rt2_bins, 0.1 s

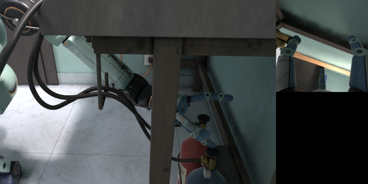R 162 821 467, 53 84 -9, 18 -1 98, 141, tips 0 -72 150, 71 41 147, -71 41 147. Camera 690 651 884, -85 -4 -52, -4 100 0

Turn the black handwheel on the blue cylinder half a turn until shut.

0 129 130 128 128 128 132 0 128 128 128 128 128 128 128 128 128
